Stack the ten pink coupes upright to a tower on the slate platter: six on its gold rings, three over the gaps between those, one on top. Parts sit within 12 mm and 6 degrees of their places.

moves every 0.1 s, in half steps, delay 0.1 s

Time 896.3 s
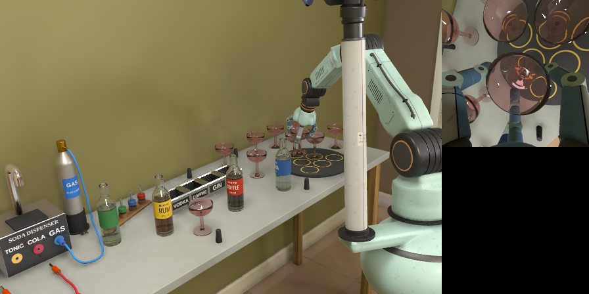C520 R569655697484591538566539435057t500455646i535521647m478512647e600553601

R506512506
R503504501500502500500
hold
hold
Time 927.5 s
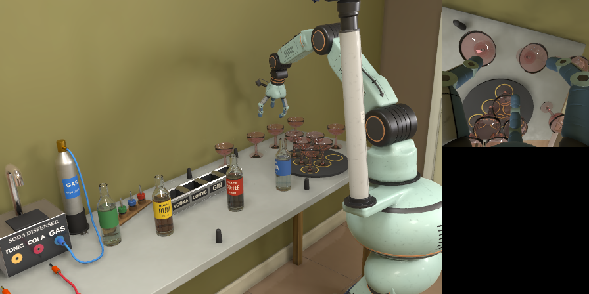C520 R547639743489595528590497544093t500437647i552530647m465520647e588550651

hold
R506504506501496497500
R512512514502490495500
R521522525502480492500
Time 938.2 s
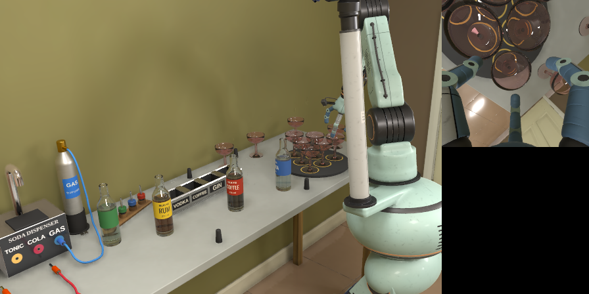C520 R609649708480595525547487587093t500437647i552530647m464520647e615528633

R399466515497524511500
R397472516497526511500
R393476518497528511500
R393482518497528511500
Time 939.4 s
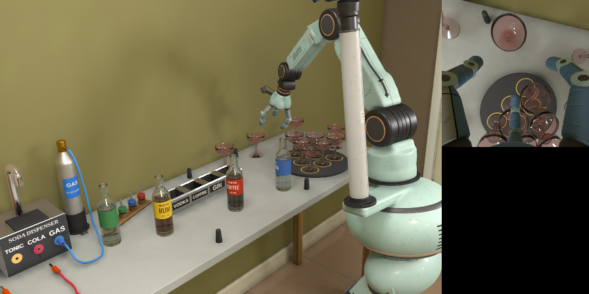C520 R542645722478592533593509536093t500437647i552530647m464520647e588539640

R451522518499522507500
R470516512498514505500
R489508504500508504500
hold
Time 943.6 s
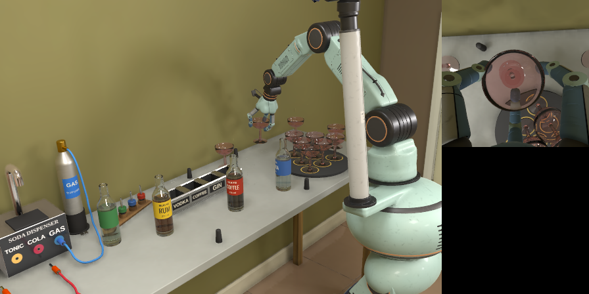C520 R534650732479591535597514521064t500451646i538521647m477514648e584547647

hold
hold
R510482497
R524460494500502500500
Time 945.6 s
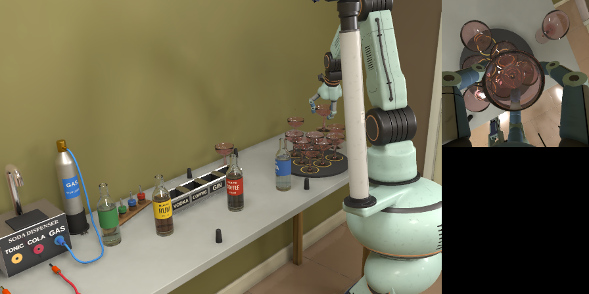C520 R599632705496592540597513479064t500451646i538521647m477514648e610519615

hold
hold
R501510502
R502522503
R502532503
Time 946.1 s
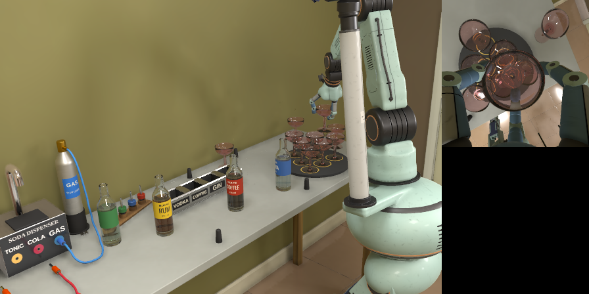C520 R599633705497592540597513479064t500451646i538521647m477514648e610520615

R501534502
R500526500
R498516501
R499508498
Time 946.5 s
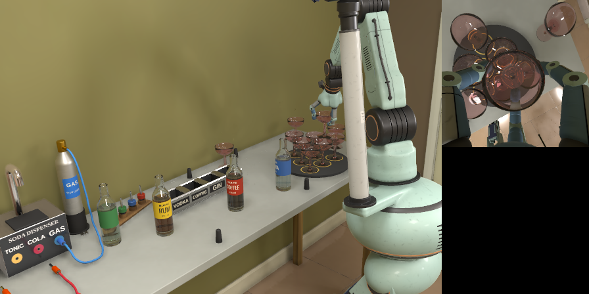C520 R599640706497592540597513479064t500451646i538521647m477514648e609522620

hold
R500502500
hold
Rt500491500i507504501m496502500
Rt500490500
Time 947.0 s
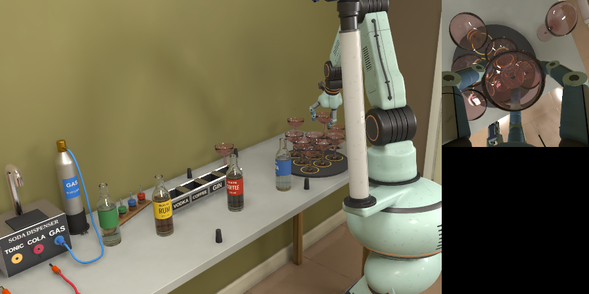C520 R599640706497592540597513479064t500451646i539521647m477513648e609522620

Rt500490499i507504500m497502499
Rt500492500i507505500m496502500
Rt500496500i506505499m496502499
Ri506505499m496502500
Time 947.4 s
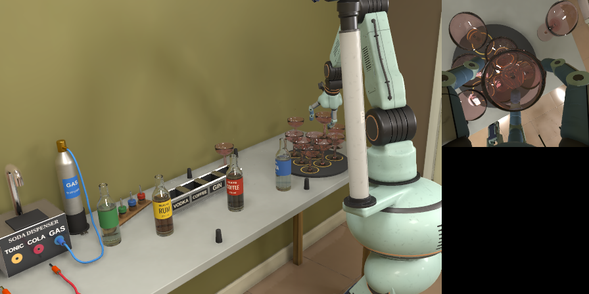C520 R599640706497592540597513479081t500439646i547526648m473516647e609522621

Rt500499501m496502500
Rm495503500
Rt500500501
Rm495503500
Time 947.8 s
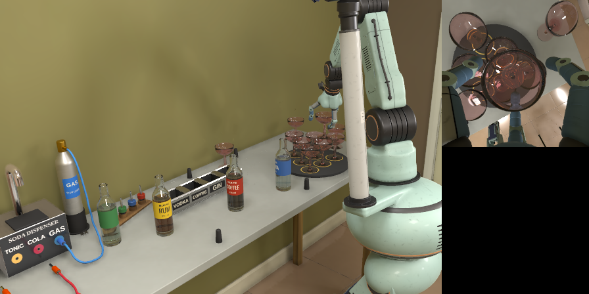C520 R599640706496592540597513479091t500437647i552530647m468519647e609522621

hold
hold
hold
R500490496
R501476490
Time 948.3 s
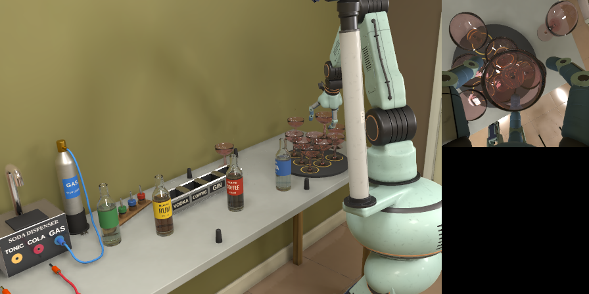C520 R599640706496592540597513479093t500438647i552530647m465520647e609522621

R502454478
R502434474
R494422494
R486422524500500500500
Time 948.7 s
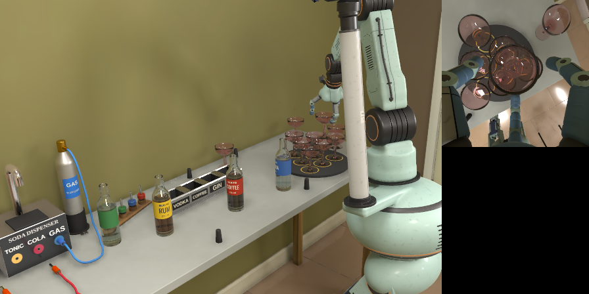C520 R599629702496592540597513479093t500438647i552530647m464521647e611518609

R477438561501500502500
R470458590501498502500
R468480603
R469494604503498501500
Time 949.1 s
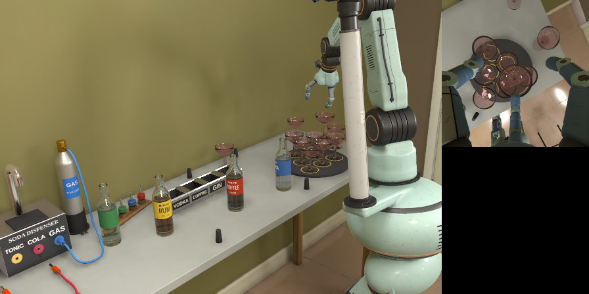C520 R595618713496591540597513480093t500438647i552530647m464521647e610519613

R472512602
R476528600
R478544597503500501500
R479556594
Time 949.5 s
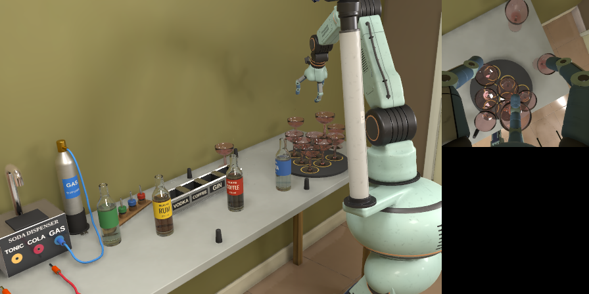C520 R589619735495591541597514481093t500438647i552530647m464521647e606528632

R482564588505502502500
R484570582
R485576579
R487576576
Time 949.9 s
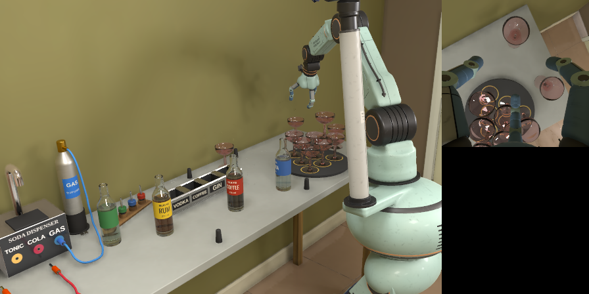C520 R585632755495591542597514480093t500438647i552530647m464521647e603542650

R489572570504502500500
R490560560
R492540543
R494524526
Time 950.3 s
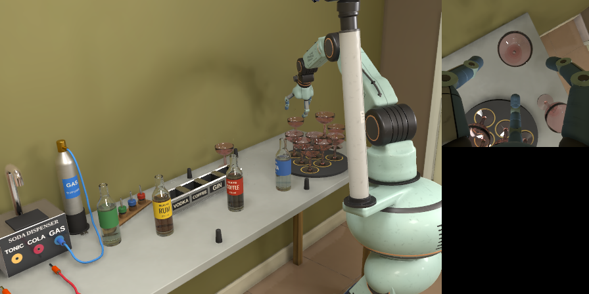C520 R582648771496590543597514479093t500438647i552530647m464521647e600563665

R498510513
hold
R500500500501500502500
hold
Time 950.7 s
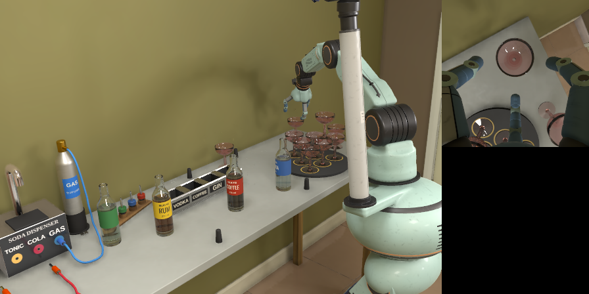C520 R581650773496590544597515479093t500438647i552530647m464521647e600565666

hold
R499512507
R499526514
R497548524
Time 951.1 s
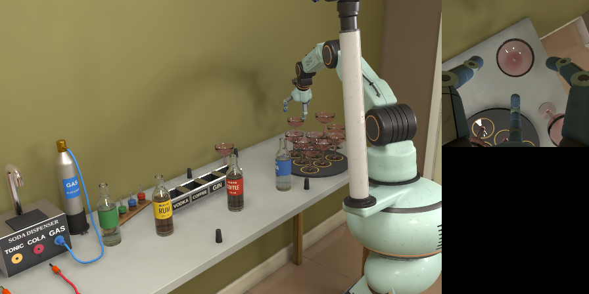C520 R581651774495590544597515479093t500438647i552530647m464521647e600568667

R495562532
R497562531
R498552526
R498536517
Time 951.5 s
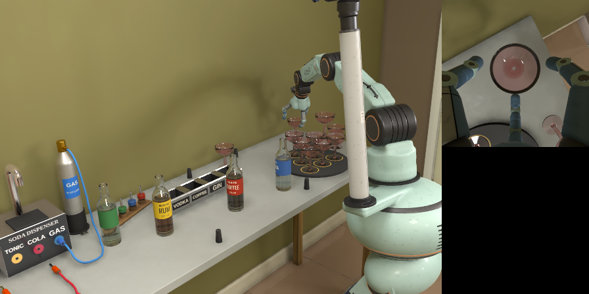C520 R580663781495590543597515479093t500438647i552530647m464521647e600583673

R499522510
R498510505
hold
hold
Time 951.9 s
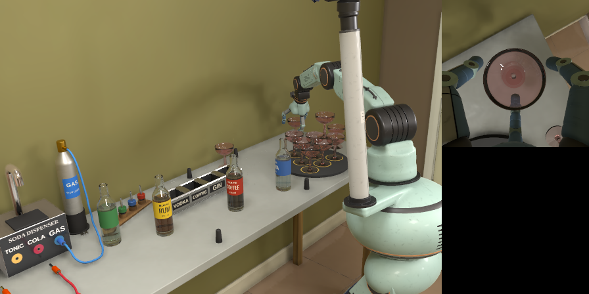C520 R580668783495590544597515479093t500438647i552530647m464521647e600587674

hold
Rt500511500i493496500m504498500
hold
Rt500510500i493496500m504498501
Rt500506500i493496500m504498501
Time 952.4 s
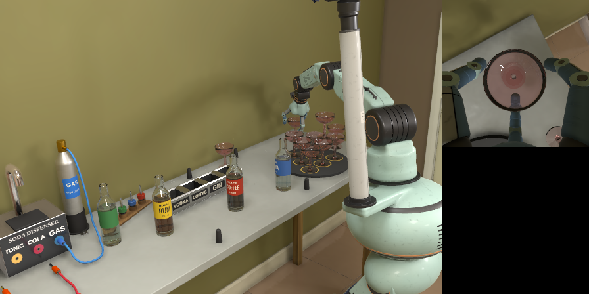C520 R580668783495590544597515479083t500445647i548527647m467519647e600587674

Ri493496500m504497501
Ri494496500m505497500
Ri494497500m506497499
Rt500501499i494497500m506497499
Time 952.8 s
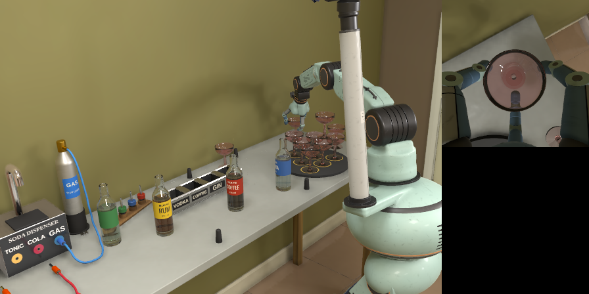C520 R580668783495590544597515479070t500451647i540523647m472516648e600587674

Rt500502499i494496500m506497499
Rt500503498m504497499
Rm505497499
Rt500504499m505496498
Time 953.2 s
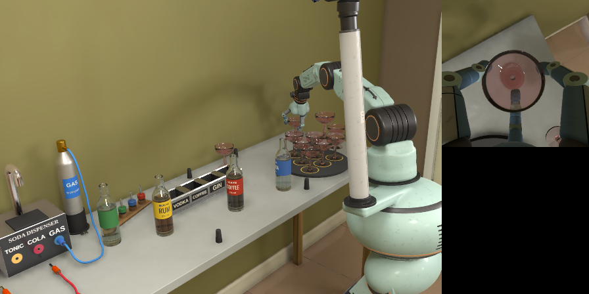C520 R580668783495590544597515479065t500451646i538522647m476514647e600587674

R500498500t500504501m506496499
R502488499
R501474497
R500448491
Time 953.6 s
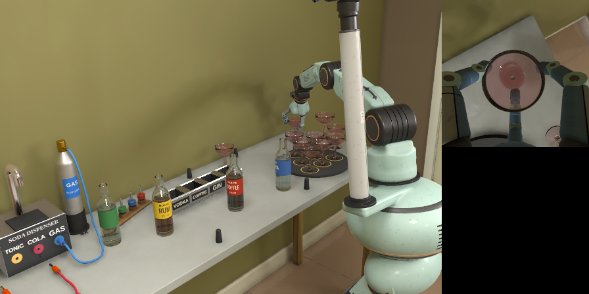C520 R580667783495590544597515479065t500451646i539522647m476513648e600586674

R497428483
R496428477
R496440477
R498464485
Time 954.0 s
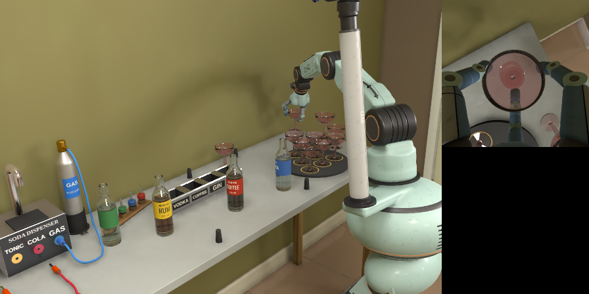C520 R580654780495590544597515479065t500451647i539522647m476513648e600575670

hold
hold
hold
R499482489
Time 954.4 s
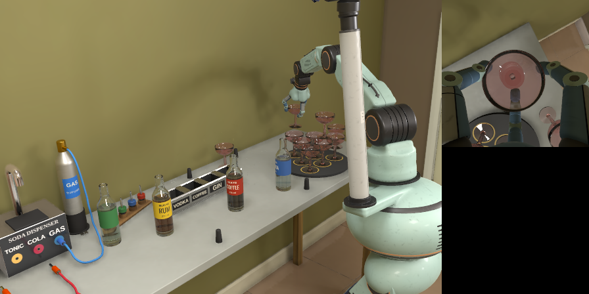C520 R580650778495590544597515479064t500451647i539522647m476513648e600570669

R498464476
R495442455
R495432434499498498500
R493434417
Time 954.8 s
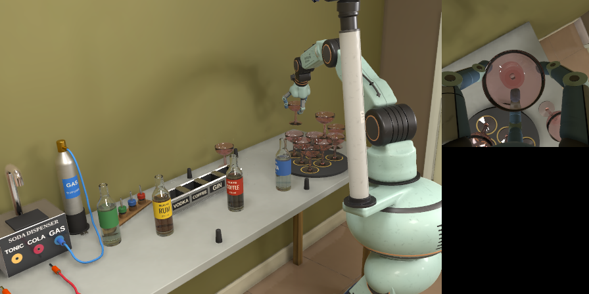C520 R579641771495590544597515480064t500451647i539522647m476513648e600556661

R492448408499498498500
R494466414499496498500
R492480420
R491490414497496499500
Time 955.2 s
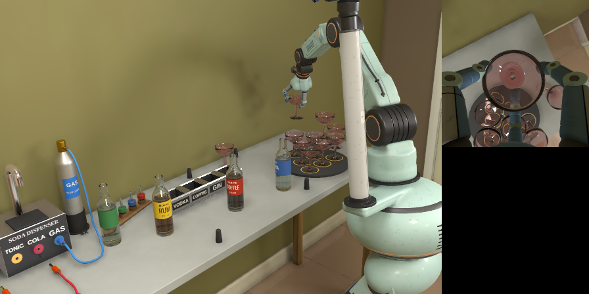C520 R578631752495589544597514482064t500451647i539522647m476513648e600539646

R490494400497494499500
R492496390499494498500
R492498390499494498500
R492502404497492499500
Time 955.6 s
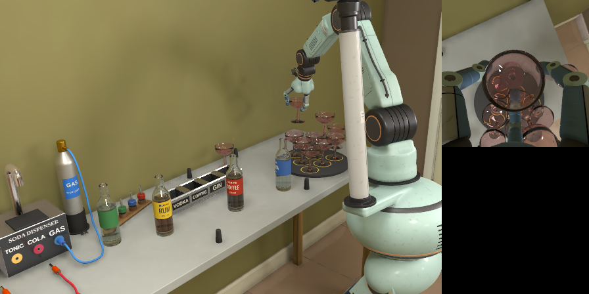C520 R576630730494589544598514486064t500451647i539522647m476513648e602528630

R496506418497494499500
R497508442497496499500
R500510468
R500508488
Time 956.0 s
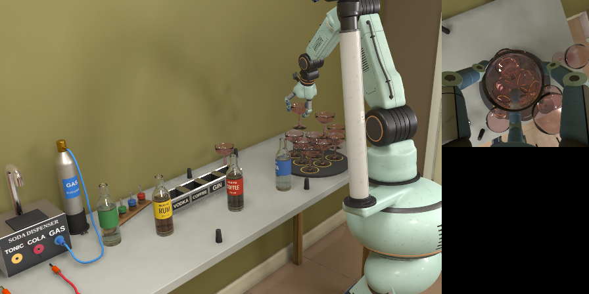C520 R575631715492590543599513490064t500451647i539522647m476513648e603523622

hold
hold
hold
R508508498
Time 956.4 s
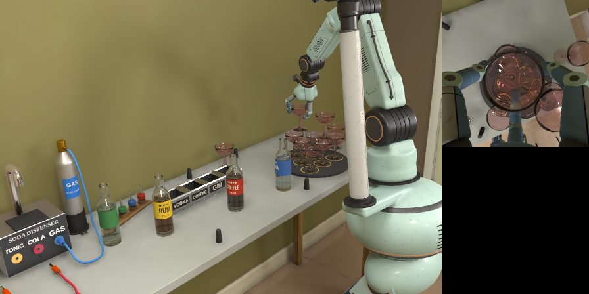C520 R575632714493590543599513490064t500451647i539522647m476513648e603524623

R516518496
R516528496
R514532497
R508528498
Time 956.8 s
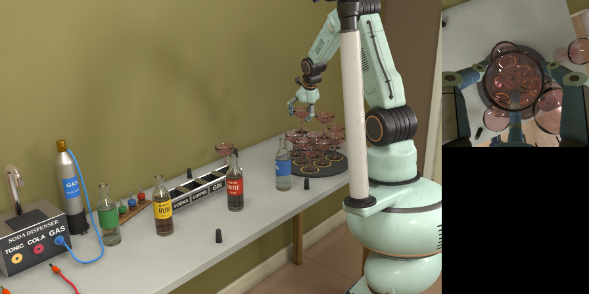C520 R577636713492590543599513490064t500451647i539522647m476513648e603524624

R503518498
hold
R500502500
hold
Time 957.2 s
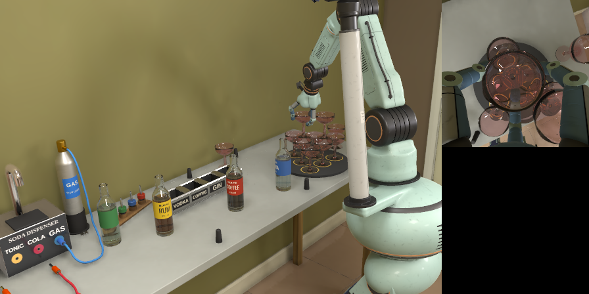C520 R578640713492590543599513490064t500451647i539522647m477513648e603525626

hold
Rt500490499i507504500m496502500
hold
Rt500490499i507504500m497502499
Rt500493500i507504500m497502500
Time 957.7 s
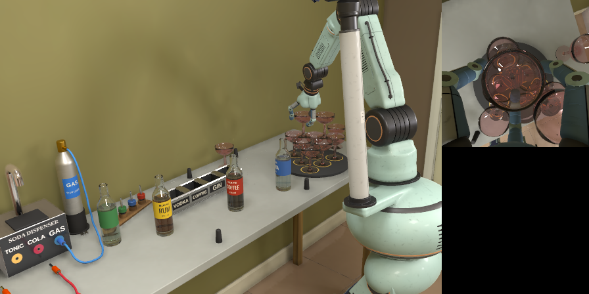C520 R578640713492590543599513490077t500442646i545525647m474515648e603525626

Rt500497500i507505499m497502499
Rt500498501m496502500
Rt500499501
Rm496503500
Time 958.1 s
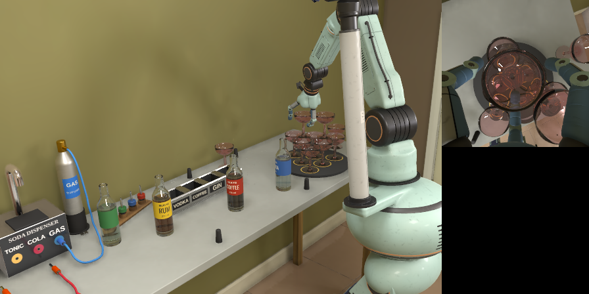C520 R578640713492590543599513490087t500438646i551530647m471517647e603525626

Ri501500500m496503499
Rm496502499
Rm496502499
Rm497502500
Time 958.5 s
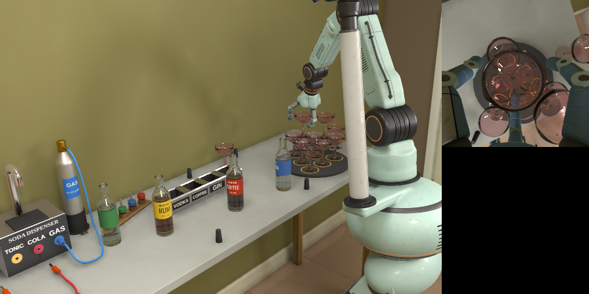C520 R578640713492590543599513490091t500438647i552530646m466519646e603525626

R500498500
R500490496
R501478490
R504458479
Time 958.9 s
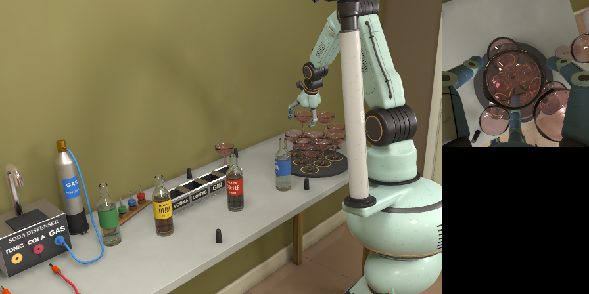C520 R578639712493590543599513490093t500438647i552530646m465521646e603525625

R505440472
R509430470501502502500
R517434477497508504500
R534442495497520506500
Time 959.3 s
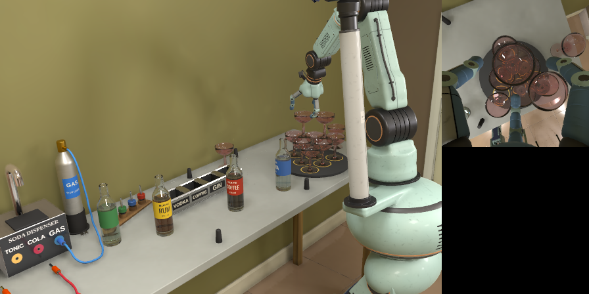C520 R580626707492590543598514489093t500438647i552530646m465521647e606520615

R550450516496530509500
R558464530497534511500
R560476538499534510500
R559492545499532510500
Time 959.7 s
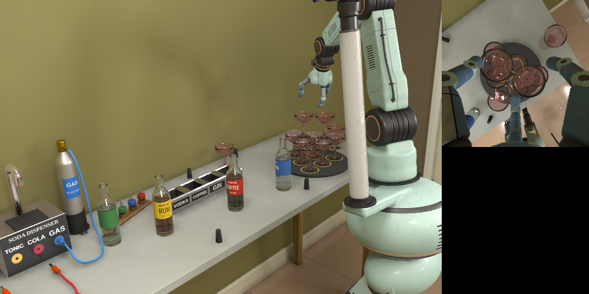C520 R591616710495590542592521467093t500438647i552530646m465521647e609518609

R558502550499534510500
R559512557499534510500
R560520558499534510500
R560526558499532510500
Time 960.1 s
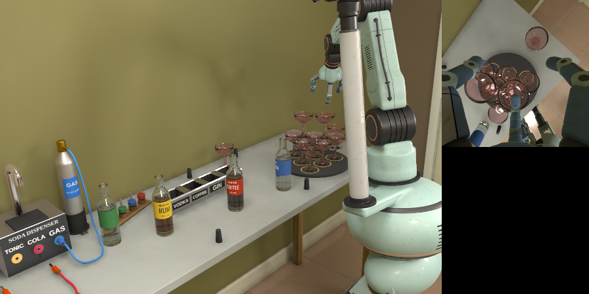C520 R604617722498591542579527445093t500438647i552530646m465521647e611520617

R559532561500532512500
R557544562500534512500
R552558556500532512500
R535578542501526513500
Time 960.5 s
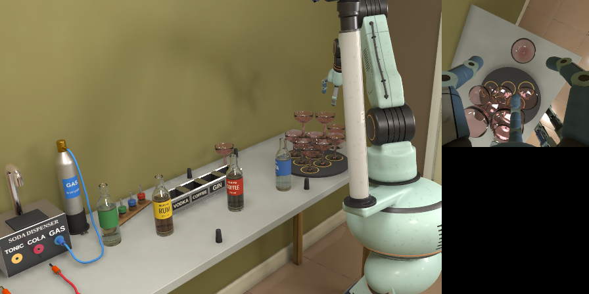C520 R616625734500591540561532427093t500438647i552530646m465521647e613526631

R516592525501522513500
R501590511501518511500
R495576503500512509500
R494554501499508507500
